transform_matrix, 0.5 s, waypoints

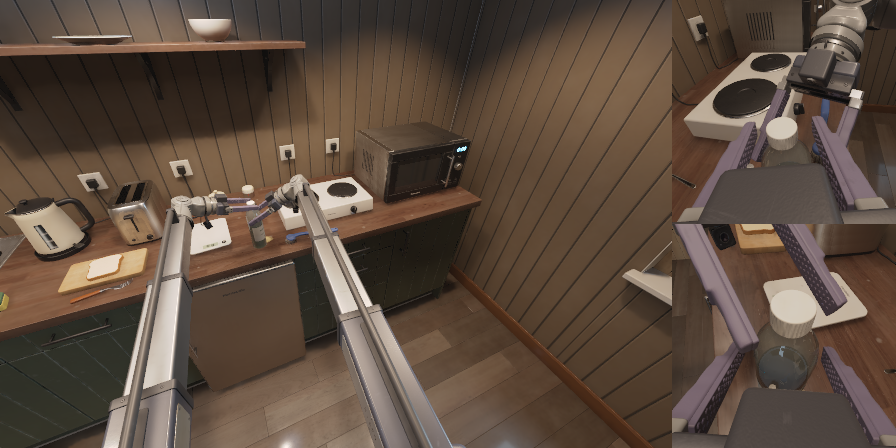R 977 -72 1062, 26 78 -57, 95 -32 0, 77. L 977 -71 1122, 25 -91 -32, -96 -27 0, 55. Camera 43 -34 1675, 74 -31 -60, -39 -92 0
right matrix: 0.182 0.948 0.260 0.977 0.542 -0.317 0.779 -0.072 0.821 -0.001 -0.571 1.062; gripper: 0.077
left matrix: 0.080 -0.964 0.254 0.977 -0.307 -0.266 -0.914 -0.071 0.948 -0.005 -0.317 1.122; gripper: 0.055

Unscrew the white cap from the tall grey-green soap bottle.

right matrix: 0.182 0.948 0.261 0.977 0.541 -0.318 0.779 -0.072 0.821 -0.001 -0.570 1.062; gripper: 0.072
left matrix: 0.080 -0.963 0.257 0.977 -0.303 -0.269 -0.914 -0.071 0.950 -0.004 -0.313 1.122; gripper: 0.042
